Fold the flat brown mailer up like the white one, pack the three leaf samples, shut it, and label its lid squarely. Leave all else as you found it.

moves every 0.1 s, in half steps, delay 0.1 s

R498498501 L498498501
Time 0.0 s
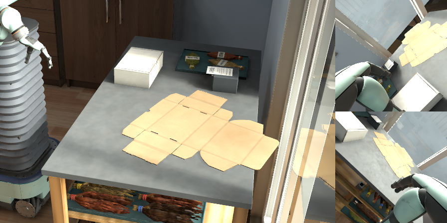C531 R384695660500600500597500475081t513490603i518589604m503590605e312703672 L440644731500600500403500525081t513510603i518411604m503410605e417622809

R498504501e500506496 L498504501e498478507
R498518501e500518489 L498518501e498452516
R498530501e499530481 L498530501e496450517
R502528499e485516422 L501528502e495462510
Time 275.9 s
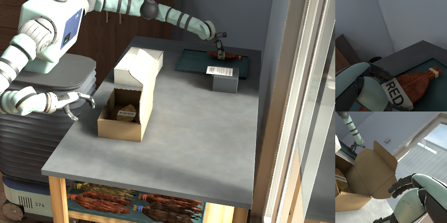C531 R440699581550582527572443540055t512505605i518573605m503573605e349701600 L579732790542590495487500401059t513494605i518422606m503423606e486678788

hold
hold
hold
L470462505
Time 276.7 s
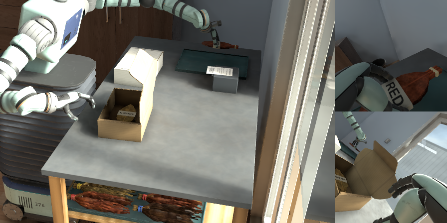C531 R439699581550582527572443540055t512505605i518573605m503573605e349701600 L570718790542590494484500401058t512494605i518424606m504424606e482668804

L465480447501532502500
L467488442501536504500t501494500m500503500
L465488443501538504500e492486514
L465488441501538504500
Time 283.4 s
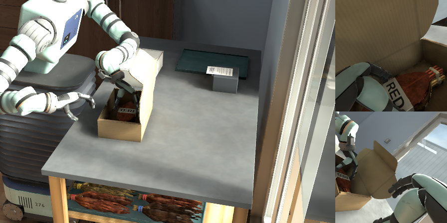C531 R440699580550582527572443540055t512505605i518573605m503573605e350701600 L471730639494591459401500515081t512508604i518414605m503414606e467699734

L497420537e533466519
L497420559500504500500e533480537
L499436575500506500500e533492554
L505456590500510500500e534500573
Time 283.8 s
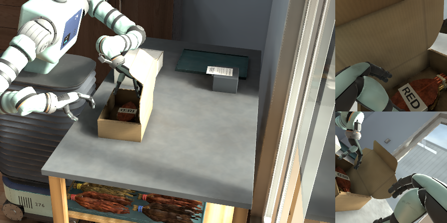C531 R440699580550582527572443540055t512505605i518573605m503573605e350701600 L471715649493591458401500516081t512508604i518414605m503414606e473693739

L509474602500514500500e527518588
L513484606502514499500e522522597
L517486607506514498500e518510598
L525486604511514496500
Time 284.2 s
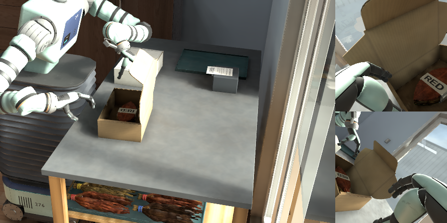C531 R440699581550582527572443540055t512505605i518573605m503573605e350701600 L474710673490591460404501527081t512508604i518414605m503414606e481696763

L530486602516512492500
L533488599519510488500
L535488598520510486500
L535488592520514486500
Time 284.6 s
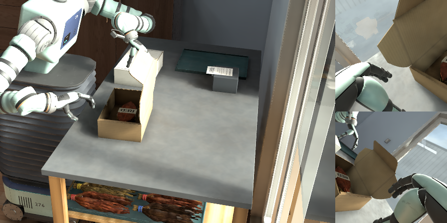C531 R440699581550582527572443540055t512505605i518573605m503573605e350701600 L481708692494595470406505534081t512508604i518414605m503414606e483693778

L533490581518516485500
L528492562511522485500
L523496545507526485500
L522496535502530484500e471522554
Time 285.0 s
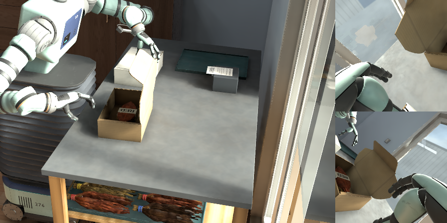C531 R440699581550582527572443540055t512505605i518573605m503573605e350701600 L488707708502598481413511548081t512508604i518414605m503414606e481690796

L522496530500532483500
L521498528500532483500
L519498527500534483500
L519498527500534483500
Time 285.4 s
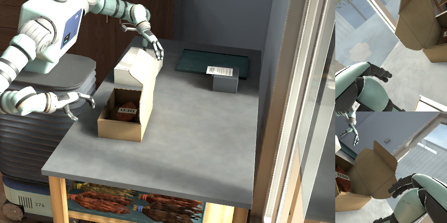C531 R440699581550582527572443540055t512505605i518573605m503573605e350701600 L493706714509598480429521568081t512508604i518414605m503414606e475693808

L520498529500532483500t501496500i500501500m500502499
L520498529500532483500t501490500i500507500m500507499
L521498528501534485500t500487500i500510500m500511500
L521496526501534485500t500488500i500511499m500512500
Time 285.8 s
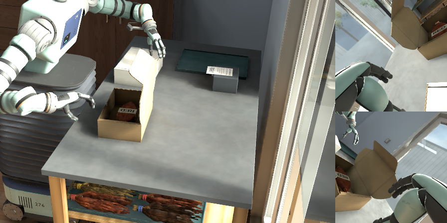C531 R440699581550582527572443540055t512505605i518573605m503573605e350701600 L498706719516596477452528583070t513501605i518419606m503418605e469693818

L519496527500532483500t500489500i500510499m500512500
L520498529500532483500t500494500i500505500m500505500
L521498528500532483500t500495500i500506500m500505500e485498516
L521498528500532483500t500497500i500502500m500501500e489504511
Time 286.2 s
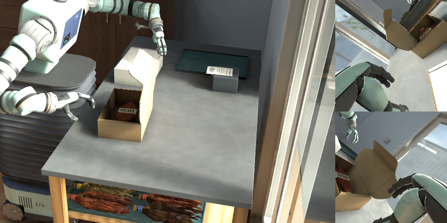C531 R440699581550582527572443540055t512505605i518573605m503573605e350701600 L503706725521594472477532592048t513490604i518430605m503430605e464690824

L520498529502534482500t500494500i500505500m500502500e492504507
L520498529502534482500t500499500i500501500
L521496526500534483500t500496500i500504500m500503500
L521498526500534483500t500502500i500499500m500502500
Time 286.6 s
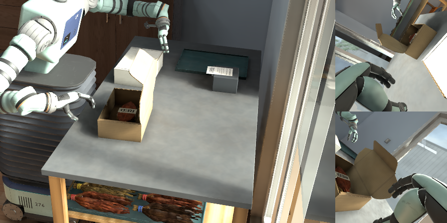C531 R440699581550582527572443540055t512505605i518573605m503573605e350701600 L508706731525591467505533594041t513486604i518434605m504432605e462691826

L520498529500532483500i500499500m500501500
L520498529501532485500i500499500
L521498526502532484500
L521498526502534482500
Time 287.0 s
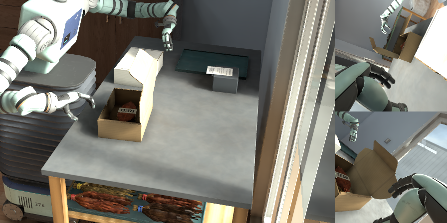C531 R440699581550582527572443540055t512505605i518573605m503573605e350701600 L513706736526588460533531589042t513488604i518433605m504433605e463693825

L521496526500534483500
L521496528500532483500
L521498528502532482500
L519498527502532484500
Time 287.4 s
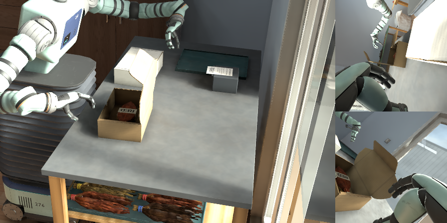C531 R440699581550582527572443540055t512505605i518573605m503573605e350701600 L518706742527584453558525578042t513488604i518433605m504433605e466693821

L521496526501532485500
L521496528501532485500
L519498527501530485500
L510498515502518489500
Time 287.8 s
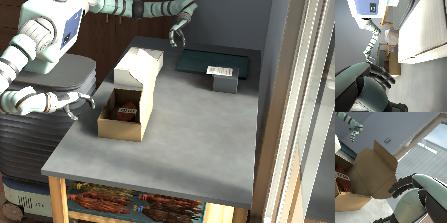C531 R440699581550582527572443540055t512505605i518573605m503573605e350701600 L523706747524581447578517560042t513488604i518433605m504433605e471690817

L502498506
hold
hold
R498494501 L498494501
R498482501499500498500e504494499 L498482501e499490492
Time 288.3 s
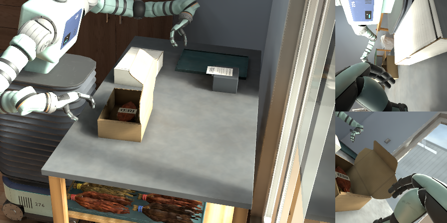C531 R440699581550582527572443540055t512505605i518573605m503573605e350701600 L524706748524581446581514557042t513488604i518433605m504433605e472689815

R496466501e503478501 L496464501e497474486
R494454502e502462499 L494450502499500498500e494460483
R495454504e501458497 L494452502e492456479
R499462503e502460499 L498466501e493458477
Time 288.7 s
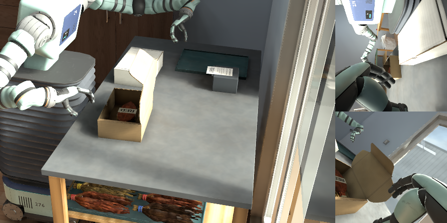C531 R439692580551582527571442540055t512505605i518573605m503573605e349696600 L524699748524580446581513557042t513488604i518433605m504433605e471684814

R503478501e504472499 L503484501501500502500e497474480
R503494501501500502500 L503500501
hold
hold
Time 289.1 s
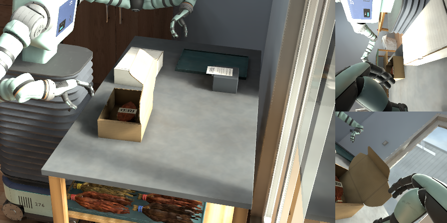C531 R439688581550582528571443540055t512505605i518573605m503573605e350690600 L524695748524581446581514556042t513488604i518433605m504433605e470678810

L497494503500500500500
R496496501
L496494501 B500498500
B499491501
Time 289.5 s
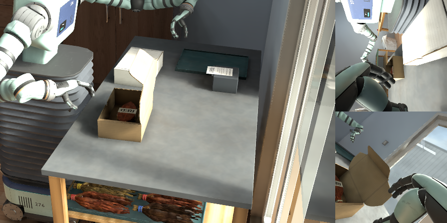C531 R440688581550582527572443540055t512505605i518573605m503573605e349690600 L524695748524581446581514556042t513488604i518433605m504433605e470678810

B497480502
B494469503
B493458504
B492449505
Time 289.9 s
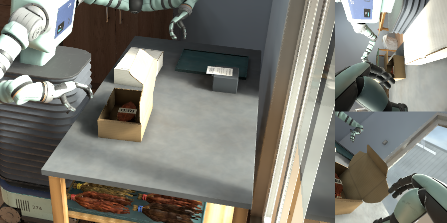C531 R438687574550582527572443541055t512505605i518573605m503573605e347690592 L522695743524581446581515557042t513488604i518433605m504433605e467678803

B491443506
B490439506
B490437506
B490438506
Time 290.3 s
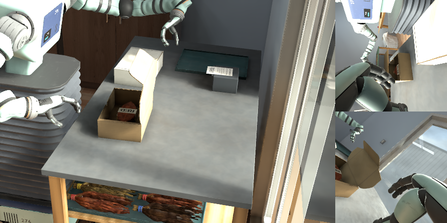C531 R432688551550582529571443541055t512505605i518573605m503573605e341690568 L512695721525581446580514558042t513488604i518433605m504433605e457678782

B490440506
B491445505
B492452505
B494461504
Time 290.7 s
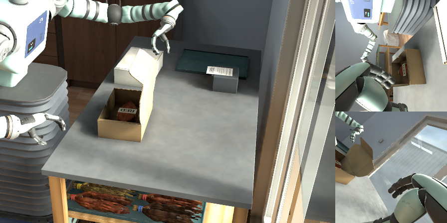C531 R425688527549582530570442543055t512505605i518573605m503573605e334690543 L503695698526581447579514560042t513488604i518433605m504433605e446678758

B496472503
B497483502
hold
hold
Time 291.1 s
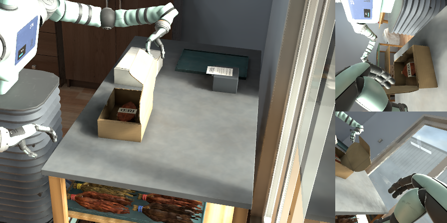C531 R422688514549582530569443543055t512505605i518573605m503573605e331690530 L498695686526581447578514561042t513488604i518433605m504433605e441678746

hold
hold
hold
hold
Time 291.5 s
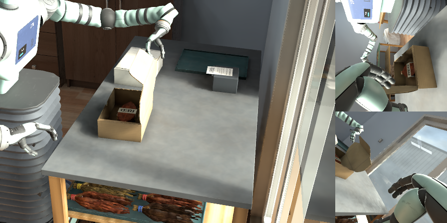C531 R423688516549582530570443544055t512505605i518573605m503573605e331690530 L499695688526581447578514561042t513488604i518433605m504433605e441678746

hold
hold
R520498524493486494500i500499500m500499500 L500494504
R541500546488474490500t500504500i500495500m500495500 L501492502
